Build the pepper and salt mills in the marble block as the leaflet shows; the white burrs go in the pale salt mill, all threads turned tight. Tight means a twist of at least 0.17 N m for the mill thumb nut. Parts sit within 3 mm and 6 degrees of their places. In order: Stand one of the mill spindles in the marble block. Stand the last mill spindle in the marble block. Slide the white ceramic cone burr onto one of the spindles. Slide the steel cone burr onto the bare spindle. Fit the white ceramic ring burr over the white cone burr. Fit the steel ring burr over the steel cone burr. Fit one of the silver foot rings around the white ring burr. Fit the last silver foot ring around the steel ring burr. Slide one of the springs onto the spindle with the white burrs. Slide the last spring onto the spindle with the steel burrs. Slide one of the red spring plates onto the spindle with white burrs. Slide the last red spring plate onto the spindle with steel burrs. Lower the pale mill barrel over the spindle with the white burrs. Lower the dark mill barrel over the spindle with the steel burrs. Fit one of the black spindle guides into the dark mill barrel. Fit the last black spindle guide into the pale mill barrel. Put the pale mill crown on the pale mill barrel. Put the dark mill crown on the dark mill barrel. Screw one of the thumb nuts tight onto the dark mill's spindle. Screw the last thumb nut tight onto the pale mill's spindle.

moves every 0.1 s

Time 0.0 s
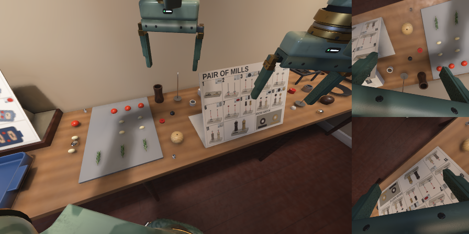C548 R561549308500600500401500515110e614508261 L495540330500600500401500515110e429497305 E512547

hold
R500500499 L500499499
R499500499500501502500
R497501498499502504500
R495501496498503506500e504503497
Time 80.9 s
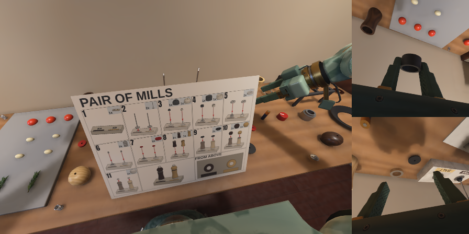C551 R573578339455580539435500424079e636534256 L384546301479580556406500465033e363533215 E491551

R483526534500513500500 L538486495500517500500
R481527538500515500500 L542487497500519500500
R480528540500516500500 L543488500500519500500
R480528539501515500500 L544490503500519499500
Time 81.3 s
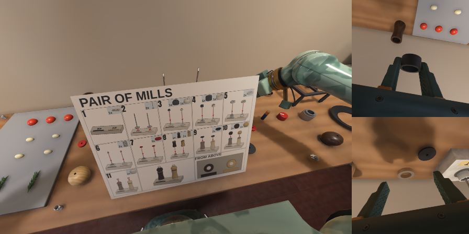C551 R565590355463580547420499440079e629554272 L401540300494580560400499491033e363530219 E491551

R482526536501514499500 L546493507500519499500
R485523531501513499500 L546494511500519500500
R489517523501509500500 L542495510500517500500e506487526
R493510514501506500500 L536496508500516499500
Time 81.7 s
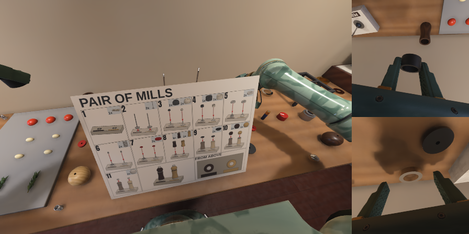C551 R559601368472580553411499454079e619566283 L420538304510580559402499518033e365525231 E491551

R497503506 L532495504500517499500
L531496503500518499500
L533496505500519499500
L535498508500519499500
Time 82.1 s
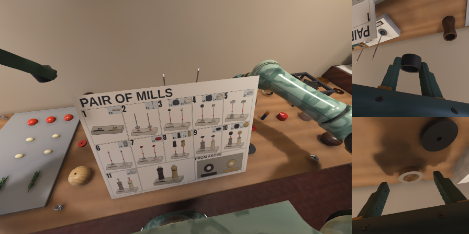C551 R558602370474580554410500457079e617567284 L434536307526580554410500544033e367523240 E491551

L536499511501519500500
L536501513501519500500
L537502515500519499500
L537502517500519499500
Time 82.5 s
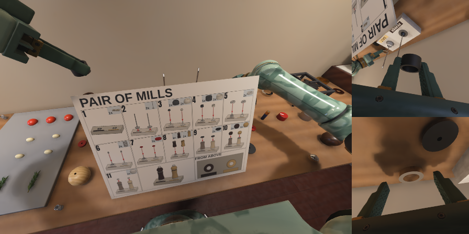C551 R558602370474580555410500457079e617567284 L450537313541580544426500568033e373522254 E491551

L537504519501518500500
L537505520501518500500
L536506521501519499500
L535508523501519499500
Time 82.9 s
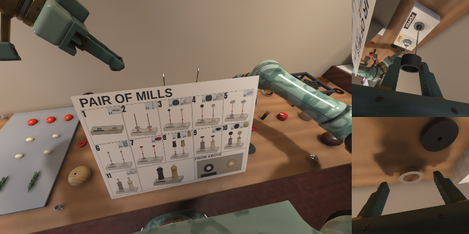C551 R558602370474580555410500457079e617567284 L466539322552580531449500586033e383525269 E491551

L534510526501518500500
L534511528500518500500
L533513530500518500500
L530514530501517500500
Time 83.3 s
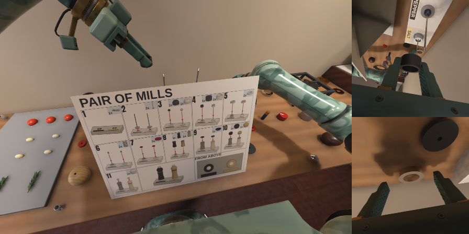C551 R558602370474580555410500457079e617567284 L481544334558580514475501597033e399530284 E491551

L524513526501513500500
L516512519501509500500
L508513511501505500500
L503513504
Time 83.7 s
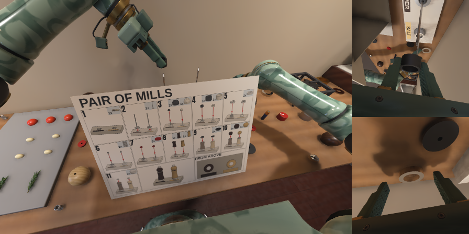C551 R558602370474580555410500457079e617567284 L489550343560580505491500600033e411533290 E491551

L500507501
hold
hold
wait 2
L499505500
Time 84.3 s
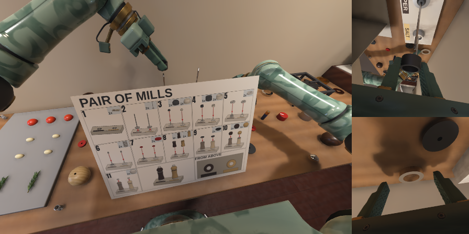C551 R558602370474580554410500457079e617567284 L489552344560580506491500600033e411534290 E491551

L500511501
L500521502
L500531501e495517498
L499539500
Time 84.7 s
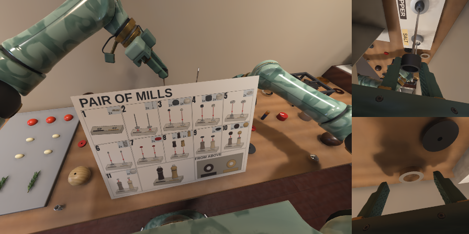C551 R558602370474580554410500457079e617567284 L489561344560580506491500600033e410540290 E491551

L499543500
L500545500
L500544500
L500540499
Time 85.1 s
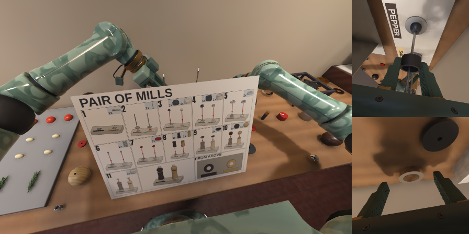C551 R558602370474580554410500457079e617567284 L489581344560580505491500600033e409552288 E491551

L500535499
L500525499
L500516499
L500507499
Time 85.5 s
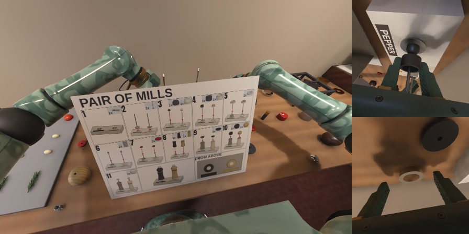C551 R558602370474580554410500457079e617567284 L489593344560580505491500600033e410559287 E491551

hold
hold
R500500499
hold
R499501501500500500489 L500501500
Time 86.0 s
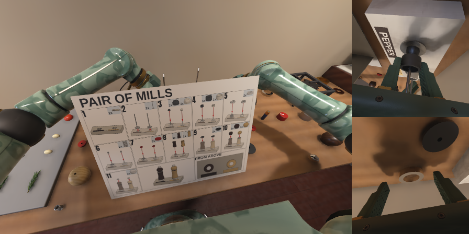C551 R558602370474580555410500457079e617567284 L489593344560580506491500600033e410559287 E491551

R497504505 L500503500
R495507510 L500506500
R494511515 L500507500
R493512515 L500507499
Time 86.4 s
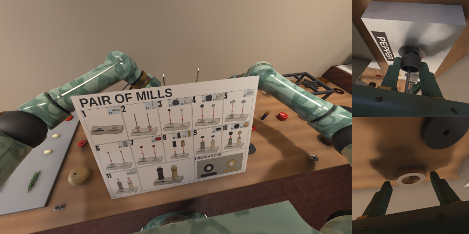C551 R555606375474580554410500457068e613570287 L489596344560580506491500600033e410560287 E491551

R494509511 L500507499
R497505506 L500505499
L500502499
hold
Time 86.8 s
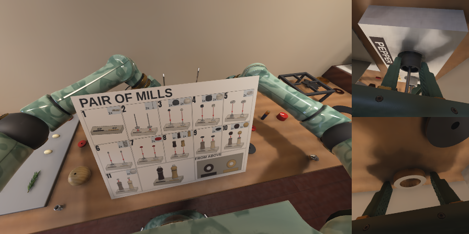C551 R554608377474580554410500457068e610572289 L489598344560580506491500600033e410562286 E491551

R500499499500500500460
R500499500500500500460
R500499500500500500460
R499499499500500500490
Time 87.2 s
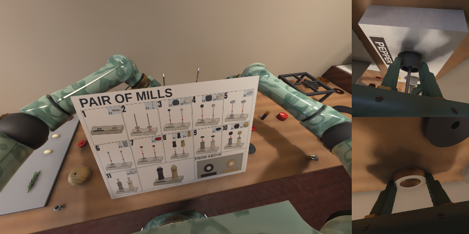C551 R554608377474580554410500457052e610572289 L489598344560580505491500600033e410562286 E491551

R499499499500500500490
R500499500500500500490
hold
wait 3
L500500500500500500518
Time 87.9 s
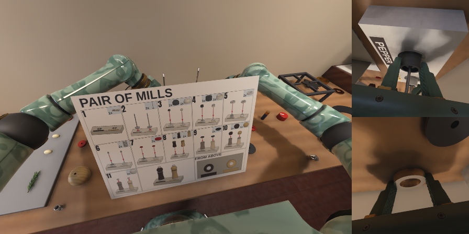C551 R554608377474580554410500457052e610572289 L489598344560580505491500600033e410562286 E491551

R500500499
hold
hold
R500496499 L498497499
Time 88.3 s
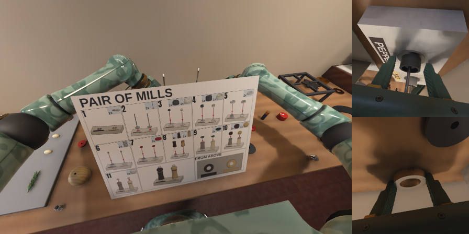C551 R554608377474580554410500457052e610572289 L489598344560580505491500600051e410562286 E491551

R500489499 L493494498
R500481499 L486490498
R499475499 L480487498
R497473496500497500500 L481484498500498500529
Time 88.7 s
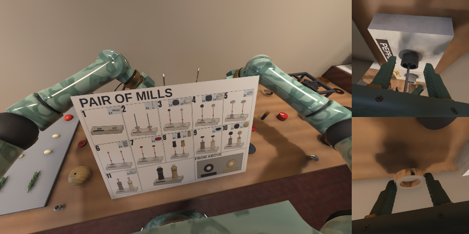C551 R554599377474580554410500456052e611569290 L482594344560580506490500599053e406560285 E491551

R494474492500494500500 L485482499500495500500
R490470489500490500500 L490478500500492500500
R485463486500485500500 L491473502500488500500
R481457484500482500500 L491468503500485500500
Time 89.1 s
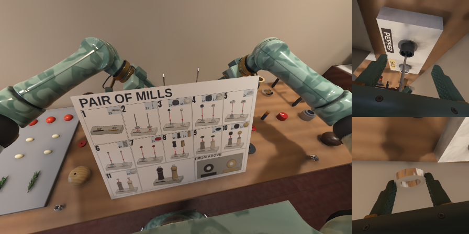C551 R549585372465580549419500441052e612564292 L477583344558580515475500597080e400555283 E491551

R480455485500481500500 L491465503500484500500
R479454486500481500500 L492464503500483500500
R479455486500481500500 L492464504500483500500
R478456486500480500500 L492463504500483500500
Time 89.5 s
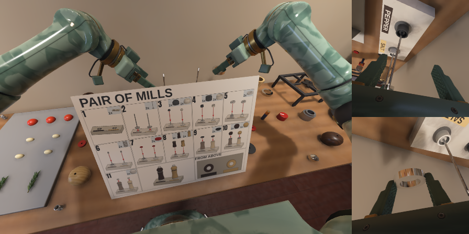C551 R541568367454580539436500423052e609556297 L474570346553580528454500589080e396545282 E491551

R478458486500480500500 L491463504500482500500
R476461485500481500500 L492465504500483500500
R474466484500481500500 L493468504500485500500
R473474483500482500500 L495474502500488500500
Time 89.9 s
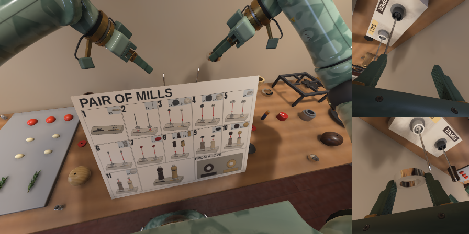C551 R529550360444580522464500407052e602548304 L470553348544580541431500573080e395534281 E491551

R472483483500484500500 L496482501500492500500
R474492484500487500500 L498490500500496500500
R479501487500490500500 L499496500
R486511491500493501500
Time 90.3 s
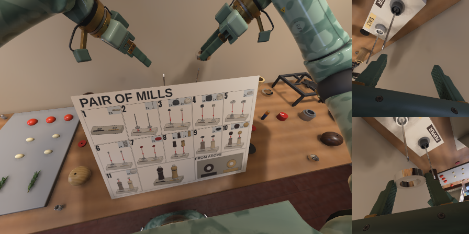C551 R519549353441580511482500402052e596545308 L469550348541580544427500569080e395530281 E491551

R494521496
R499532499
R500543499
R500550499
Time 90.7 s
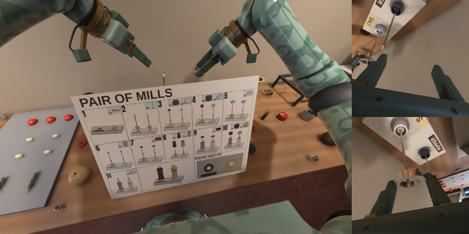C551 R518565353440580510483500401052e597554306 L469550348541580544427500569080e395530281 E491551

R501552499e503534488
R501550499
R500548499
R500539499
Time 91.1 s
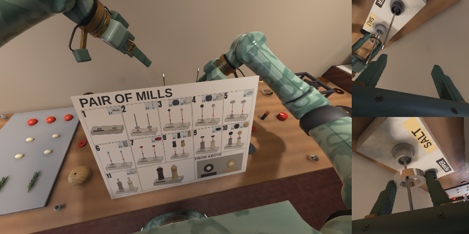C551 R518586352440580510484500401052e598568300 L469550348541580543427500569080e395530281 E491551

R500526499
R500514499
hold
hold
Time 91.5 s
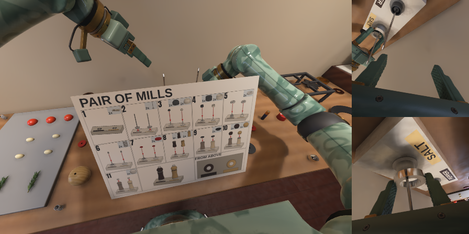C551 R518592352441580510483500401052e599572298 L469550348541580544427500569080e395530281 E491551

hold
hold
R500502502
R499506504
R499509503
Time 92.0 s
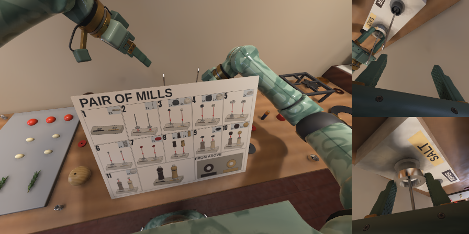C551 R518594354440580510483500401052e598572298 L469550348541580544427500569080e395530281 E491551

R499510501
R500511499
R500510499
R500506500
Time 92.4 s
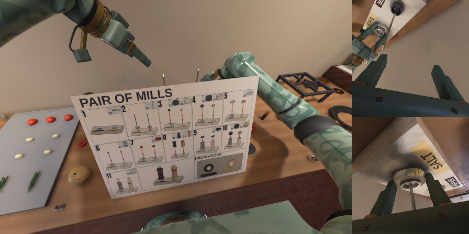C551 R518598354440580510483500401052e597575297 L469550348541580544427500569080e395530281 E491551

hold
hold
R501500499500500500519
hold
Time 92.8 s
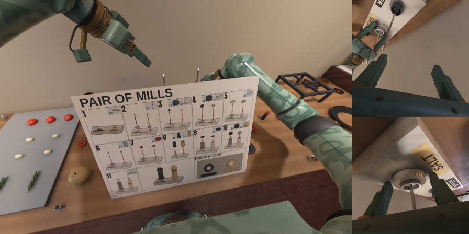C551 R518599354440580510483500401071e597575297 L469550348541580544427500569080e395530281 E491551

hold
hold
R501498499 L500498499
R505496499 L500492499
R510492498 L500486499
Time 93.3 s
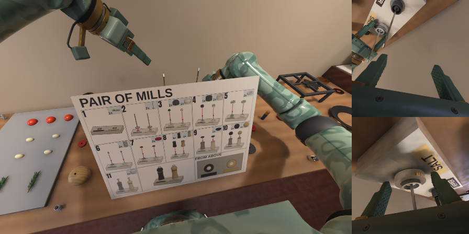C551 R520598354441580510483500401071e598575297 L469547348541580544427500569080e395529281 E491551

R517488496 L501483499
R520485495500500500467 L501483499
R515483497 L500489499
R507480498
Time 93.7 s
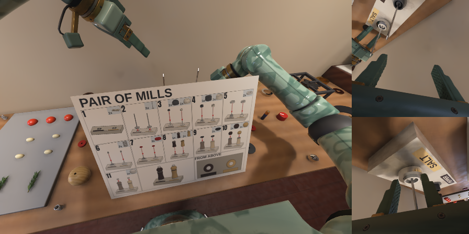C551 R526591352441580510483500401038e604571295 L469542348541580544427500569080e396525281 E491551

R502473499
R500467499
R500472499
R500481499
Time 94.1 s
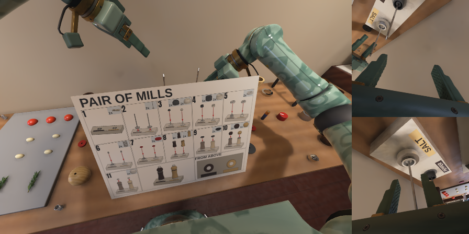C551 R527579352441580510483500401038e604564298 L469542348541580544427500569080e396525281 E491551

R500491500
R500497500
hold
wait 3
B499498500
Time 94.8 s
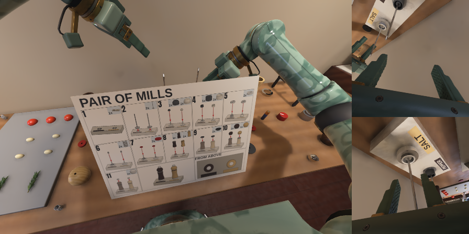C551 R527578352441580510483500401038e604563299 L469542348541580544427500569080e396525281 E491551

B499494500
B498489500
B496484500
B495480500
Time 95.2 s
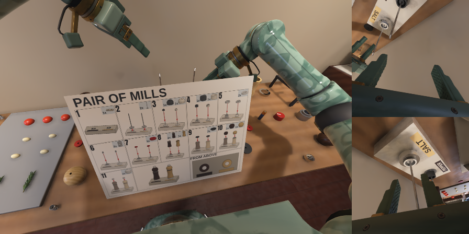C551 R527578352441580510483500401038e604563298 L469542348542580543427500569080e396525281 E491551

B495476500
B494471500
B493467500
B492463501
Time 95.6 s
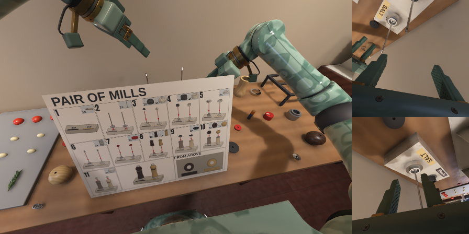C551 R527578352441580510483500401038e604563298 L469542348542580543427500569080e396525281 E491551

B491460501
B490457500
B490454500
B489451500
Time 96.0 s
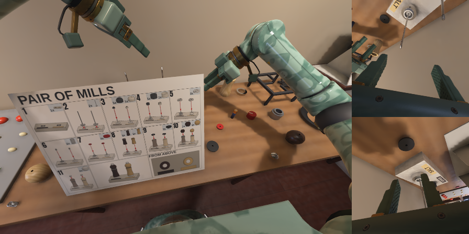C551 R527578352441580510483500401038e604563299 L469542348541580544427500569080e396525281 E491551

B488449500
R501499499 L501499499 B488448500
B488446501
B488445501
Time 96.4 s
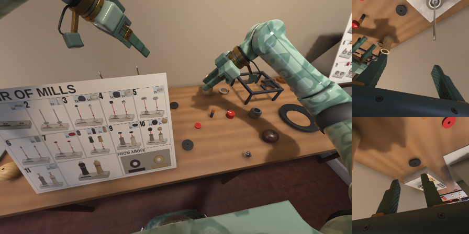C551 R527578352441580510483500401038e604563299 L469542348541580544427500569080e396525281 E491551

B488444500
B488444500
B488444500
B487444500
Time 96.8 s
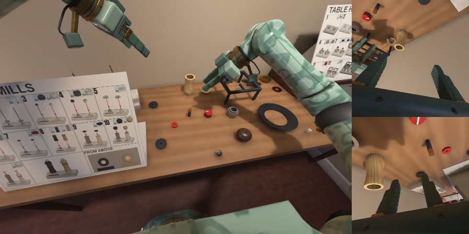C551 R527578352441580510483500401038e604563299 L469542348541580544427500569080e396525281 E491551

B487445500
B488447500
B489449501
B489450501
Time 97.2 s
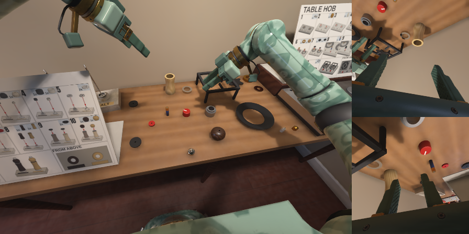C551 R527578352440580510483500401038e604563299 L469542348541580544427500569080e396525281 E491551

B490453500
B490455500
B491459500
B492462500
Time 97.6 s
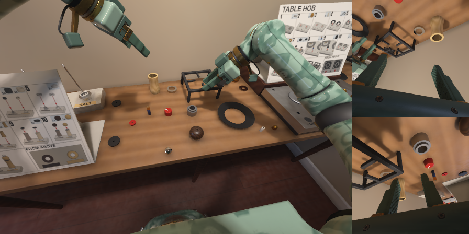C551 R527578352440580510483500401038e606563298 L469542348541580544427500569080e398525281 E491551

B492466500
B493469501
B494473500
B495478500
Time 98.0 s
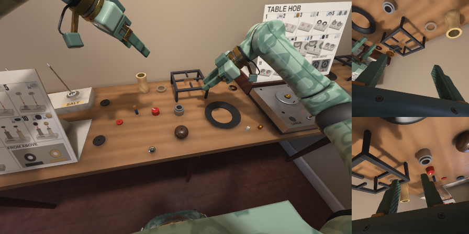C551 R527578352440580510483500401038e604563299 L469542348541580544427500569080e396525281 E491551

B496482500
B497487500
B498492500
B499496500
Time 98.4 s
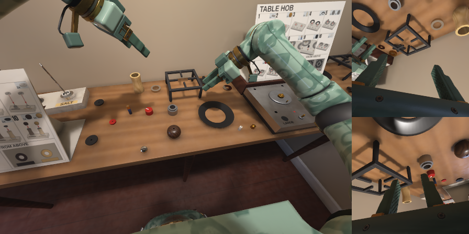C551 R527578352440580510483500401038e604563299 L469542348541580544427500569080e396525281 E491551

hold
hold
hold
hold
L500505501500498500500
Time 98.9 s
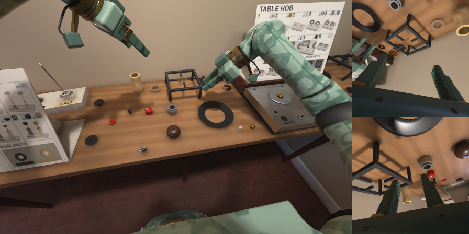C551 R527578352441580510483500401038e604563299 L469542348541580544427500569080e396525281 E491551

L499513504500495500500
L498524508500492500500
L498534511500488500500
L498543513500485500500
